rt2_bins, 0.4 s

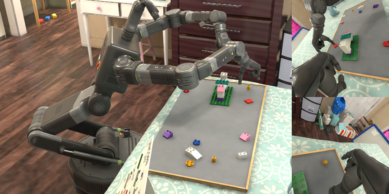R 740 -206 93, 0 0 -100, 96 29 0, 62, tips 15 -4 124, 15 102 125, 7 43 75, -10 40 66, -22 39 60. L 640 -9 134, -8 -2 -100, -22 97 0, 3, tips 18 -34 106, 18 -61 108, 7 -43 74, -10 -40 66, -22 -39 60. Base. Camera 147 -1902 1000, 4 87 -49, 100 -7 -5

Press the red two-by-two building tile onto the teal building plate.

0 124 104 117 128 128 128 167 128 139 114 128 115 116 128 128 128 128 128 128 128 128 128 128 128 128 128 128 128 248 128 128 128 128 128 128 128 128 128 128 128 128 128 128 128 128 128 128
